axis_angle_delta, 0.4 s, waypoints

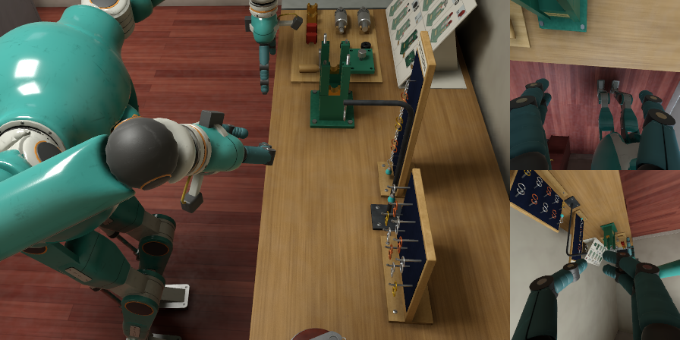R 443 -262 437, 37 68 -63, -90 44 -6, 22, tips 0 -20 145, 12 19 146, -12 19 146. L 434 200 228, 0 0 -100, 0 -100 0, 126, tips 0 75 145, 12 -74 147, -12 -74 147. Base. Camera 514 -759 940, -9 66 -74, 100 7 -6

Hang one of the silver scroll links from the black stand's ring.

right position: 6.1 2.2 -1.0; rotation: 0.13 -0.95 0.27 27.9; gripper: 2.2; thumb: 0.0 -0.1 0.0; index: 0.0 0.0 0.1; middle: 0.0 0.0 0.1
left position: 0.0 0.0 0.0
base: 0.0 0.0 0.0
